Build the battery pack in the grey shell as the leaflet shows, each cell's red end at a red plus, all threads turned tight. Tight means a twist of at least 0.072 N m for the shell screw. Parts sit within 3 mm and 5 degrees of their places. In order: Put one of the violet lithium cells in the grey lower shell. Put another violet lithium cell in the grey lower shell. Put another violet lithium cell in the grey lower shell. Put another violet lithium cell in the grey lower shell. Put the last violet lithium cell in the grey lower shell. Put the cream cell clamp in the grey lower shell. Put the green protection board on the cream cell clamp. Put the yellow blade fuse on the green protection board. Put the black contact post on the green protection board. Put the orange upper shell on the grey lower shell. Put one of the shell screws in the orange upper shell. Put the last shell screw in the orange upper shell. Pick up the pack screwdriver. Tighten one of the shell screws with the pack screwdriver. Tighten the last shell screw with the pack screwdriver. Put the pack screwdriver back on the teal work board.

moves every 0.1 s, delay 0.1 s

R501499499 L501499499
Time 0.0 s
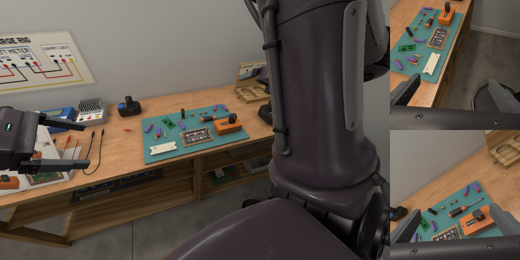C546 R556566372472556578591541504110e520489291 L435566299561568541550507414110e377542199 E465545

R501497499 L501497499
R500490499e498492501 L501490499e500491502
R500482498e499483501 L500482498e500482501
R501476498e498479500 L500476498e500477501
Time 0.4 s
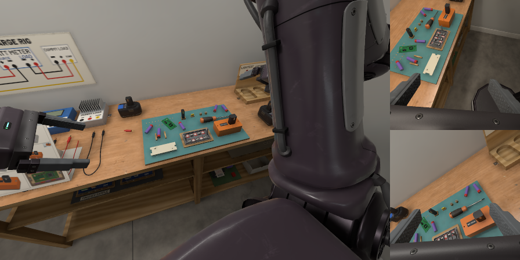C546 R556565372472556578591541504110e519488291 L435566299561568541550507414110e377542199 E465545

R501475498e498480499 L501475498e500478503
R501475499e498480499 L501476499e500479503
R501479499e499481501 L501479500e500480502
R500482499e499482502 L500482500e500481501
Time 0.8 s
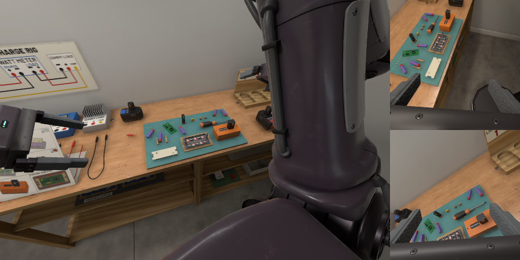C546 R556564372472556578591541504110e519488290 L435565299561568541550507414110e377542200 E465545

R500487499e501482505 L500486499e500483500
R501494499 Le500491501
hold
hold
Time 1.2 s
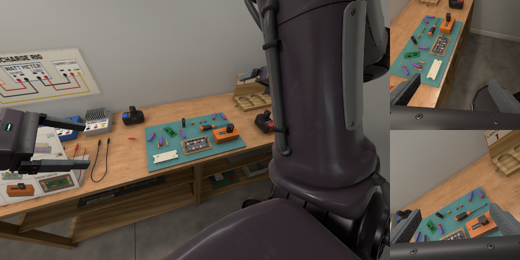C546 R556566372472556578591541504110e520489291 L435567299561568541550507414110e377543199 E465545

hold
hold
B501499499
B505494494
B512484486
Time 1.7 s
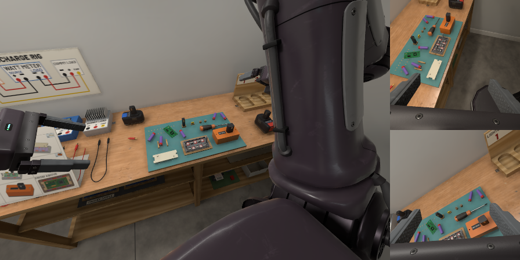C546 R556566372472556578591541504110e520489292 L435566299561568541550507414110e377542201 E465545

B519472476
B525463468
B530456461
B534451457
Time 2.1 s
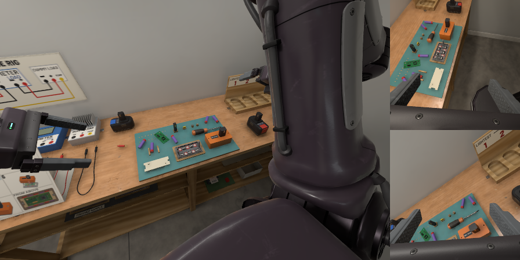C546 R556566373472556578591540504110e524489297 L436567300561568541550507414110e379542208 E465545

B535448455
B534449456
B532453459
B528460464
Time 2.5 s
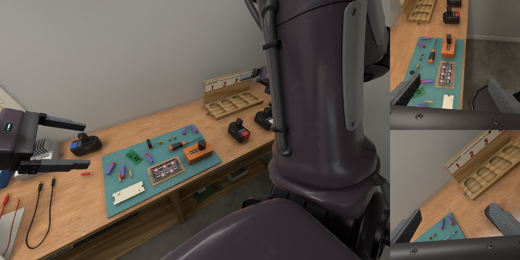C546 R556566371472556578591541504110e522488293 L435566298561568541550507414110e377542203 E465545

B523467470
B516476479
B509487488
hold
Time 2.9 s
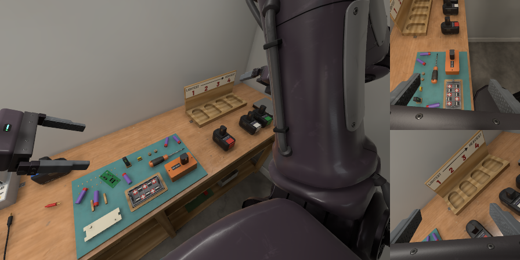C546 R556566371472556578591541504110e519488288 L435566298561569540550507414110e376542197 E465545

hold
hold
hold
hold
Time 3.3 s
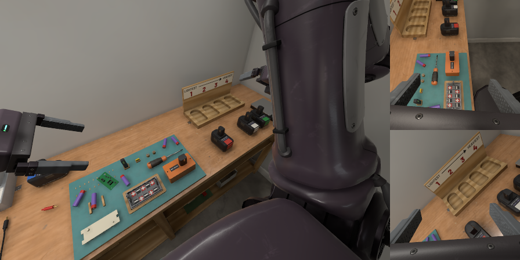C546 R556565372472555579591540504110e520489292 L435566299561568541550508414110e377543201 E465545

hold
hold
hold
hold
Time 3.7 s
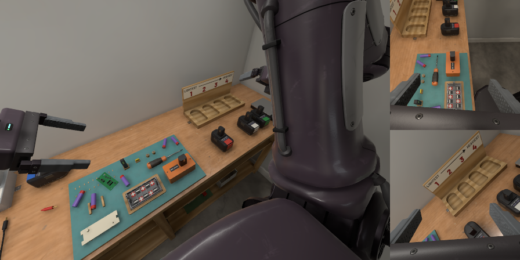C546 R556566372472556578591541504110e519488290 L435566299561568541550507414110e376542199 E465545

hold
E507503
E530511
E562522
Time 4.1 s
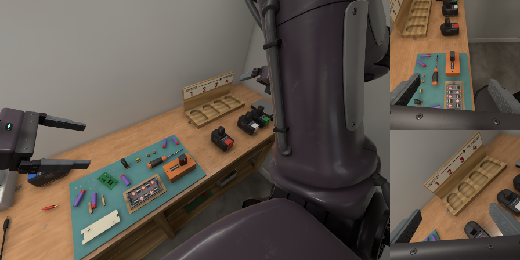C546 R558566371473556579591541502110e521488291 L436566300561568540548507413110e376542202 E466546

E591533
E606539
E601537
E577528
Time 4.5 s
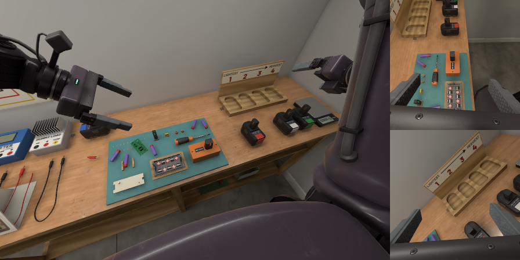C554 R608562341504556583586541468110e543485280 L468563320572568514513507401110e376539250 E488554

hold
hold
hold
hold
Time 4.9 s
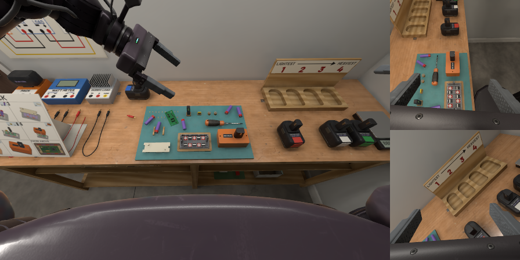C558 R629561318521556580577541452110e553483272 L488561326573568500493507401110e384537276 E500558

hold
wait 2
L495510502501502502469
L489521506501503505500
L485529510502504507500
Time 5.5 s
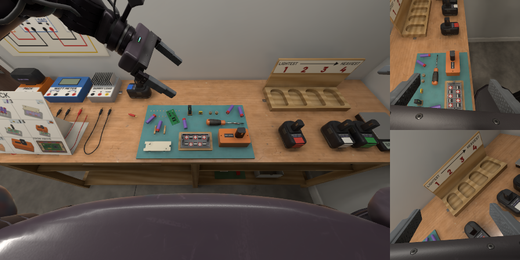C558 R629561317521556580577541451110e554483272 L487564327571570498490508401110e384538278 E500558

L482535512502506508500
L479541514502507510500
L476545515503507511500
L475547516504507511500
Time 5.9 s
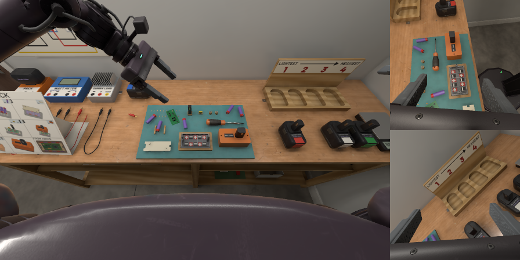C559 R629561317521556580577541451110e554483271 L478581333561579494480509402079e387538281 E500558

L475547516503507511500e512492511
L475547516503507512500e513490512
L475546517504507512500e514498514
L475547516503507511500e516499515
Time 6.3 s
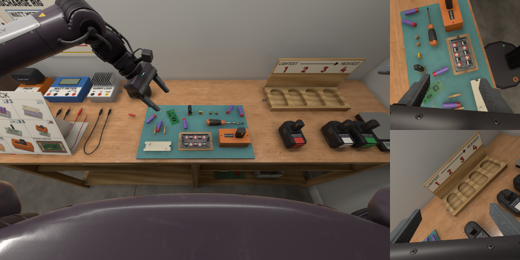C559 R629561317521556580577541451110e554483271 L467602341546588492468509406079e392536285 E500558

L475547517503508511500e518498516
L475545518504508511500e520502517
L475546517503507512500
L475546516503507512500
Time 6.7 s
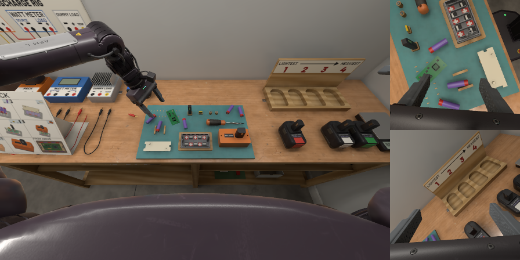C559 R629561317521556580577541451110e554483271 L456623349530595492455506411079e400537292 E500558

L476545516504507511500
L478540515504506509500
L481534512503505508500e521509513
Re499501502 L484528510502505507500e523505512
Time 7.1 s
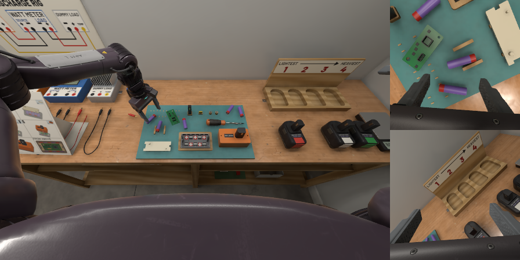C559 R629561317521556580577541451110e554483271 L446642356515599494446503416079e408542298 E500558

L488521508502504506500e520503510
L493511503
L498502501
L499500499
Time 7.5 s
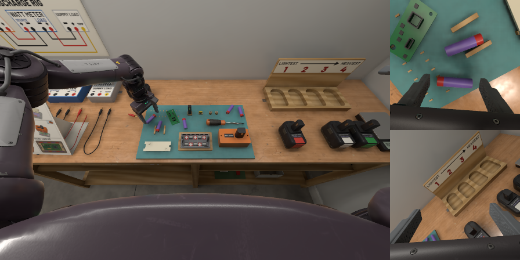C559 R629561317521556580577541451110e553483271 L442650359508600495442500419079e413543300 E500558

hold
hold
hold
L500498498
L500498497
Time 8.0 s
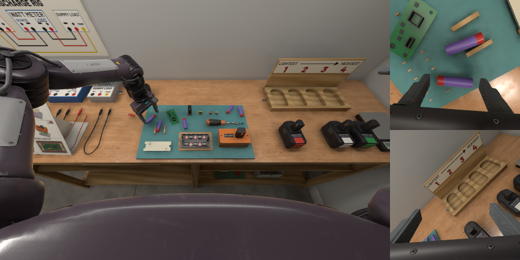C559 R629561317521556580577541451110e554483271 L442650359508600495442500419079e413543300 E500558

hold
hold
hold
L501504499500500501500
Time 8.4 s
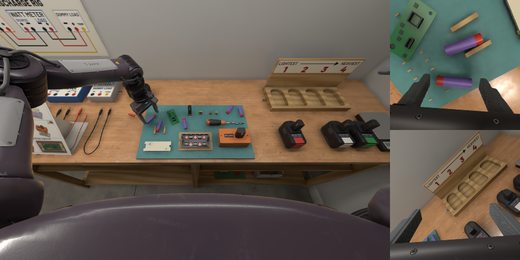C559 R629561317521556580577541451110e554483271 L442650359508600495442500418079e413543300 E500558

L501509498
L500511498
L499509498
hold
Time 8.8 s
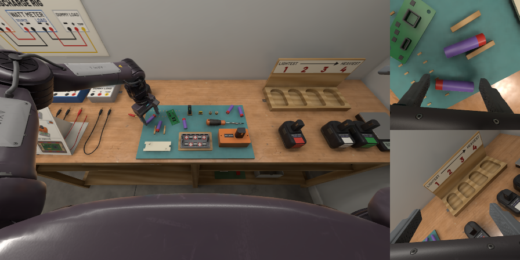C559 R629561317521556580577541451110e553483271 L442654359507600495442500418079e414545301 E500558

hold
L500499499500499500481
hold
hold
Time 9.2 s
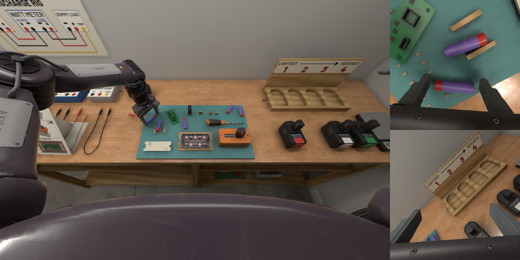C559 R629561317521556580577541451110e554483271 L442654359507600495443500418079e414546301 E500558

hold
hold
hold
hold
hold
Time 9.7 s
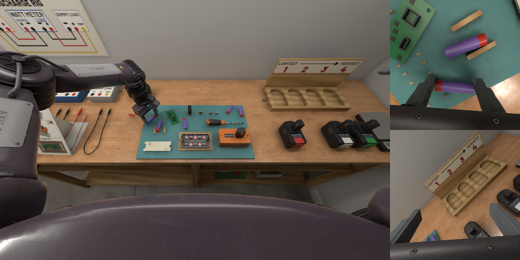C559 R629561317521556580577541451110e554483271 L442654359507600495443500418064e414546301 E500558

hold
L500500498500500500494
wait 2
L500491498500500499500
L501480498499498498500
L504468497497494495500
L510461493496491492500
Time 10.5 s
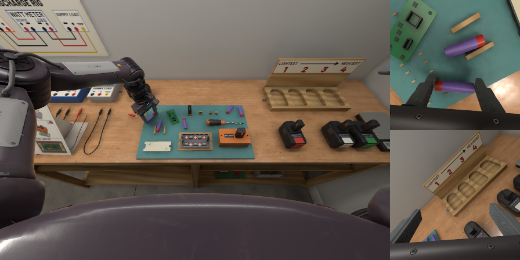C559 R629561317521556580577541451110e554483271 L443649358509599494445500417064e412542299 E500558

L524467485496490490500
L539478477495489489500
L547488474496489489500
L549493473497489489500
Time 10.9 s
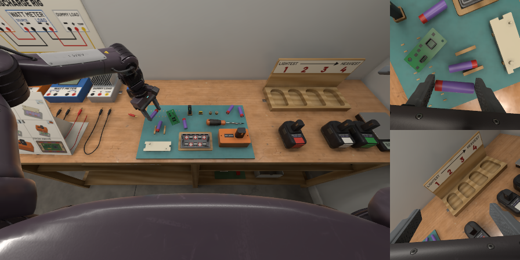C559 R629561317521556580577541451110e554483271 L456636351525596490459501409064e405540296 E500558

L548496473497489489500
L548497473497490490500
L548499473497490490500
L549500474497490489500
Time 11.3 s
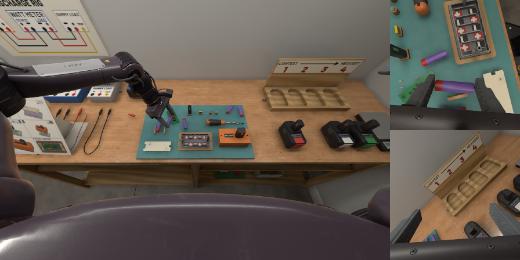C559 R629561317521556580577541451110e554483271 L477635340541591491474502403064e400546293 E500558

L548502474497490489500
L546506475497489489500
L536516481498489489500
L524524487499490490500
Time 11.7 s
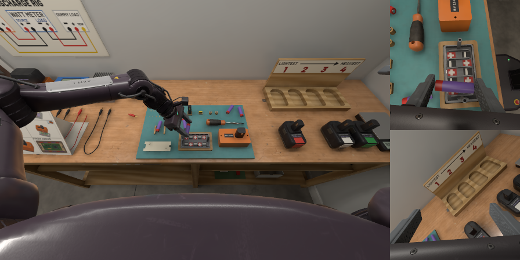C559 R629561317521556580577541451110e553483271 L498637329556583495491500400064e399556292 E500558

L511524494499493492500
L502519498500496496500
L499510500
hold
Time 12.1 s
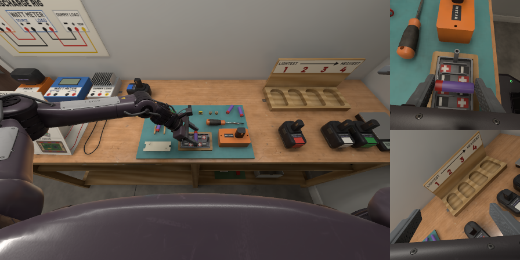C559 R629561317521556580577541451110e554483271 L502647327564577500500500400064e399563291 E500558

hold
hold
L499503498500500499500
L498506498
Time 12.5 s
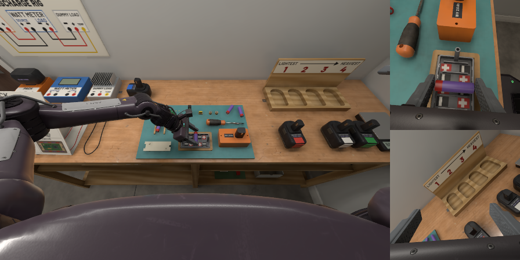C559 R629561317521556580577541451110e553483271 L502647328564577500500500400064e399564290 E500558

L497507499
L498506499
L500506499
L500505499500500500510
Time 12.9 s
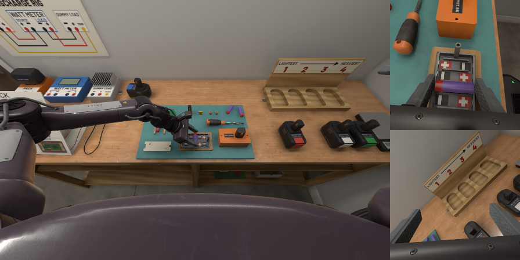C559 R629561317521556580577541451110e554483271 L502650327564577500500500400064e399565290 E500558

L499503498500500500509
hold
L499499499
hold
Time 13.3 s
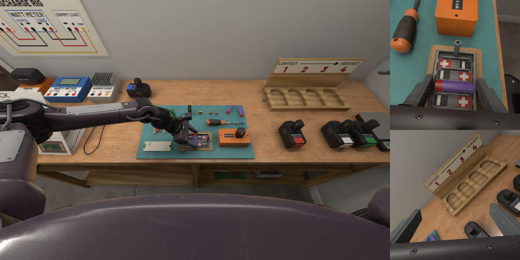C559 R629561317521556580577541451110e553483271 L502652327564577500500500400073e399565290 E500558

hold
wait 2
L500492499
L499484501500500499506
L492483511500497498500
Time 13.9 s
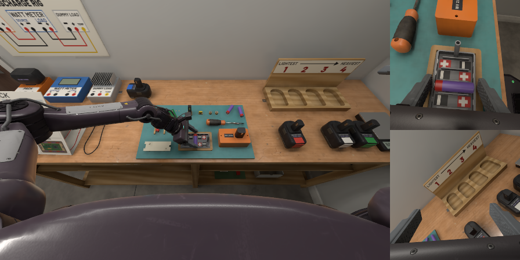C559 R629561317521556580577541451110e553483271 L502649327564576500500500400073e399564290 E500558

L484486523500494497500
L478491534501492496500e494494497
L475497540501492495500
L474501540500492496500
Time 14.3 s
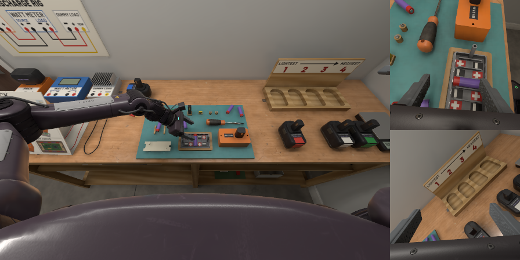C558 R629561317521556580577541451110e553483271 L495645339568573506509500400079e396562288 E500558

L478502535500493496500
L486506521501495497500
L493509509501496498500
L498506502
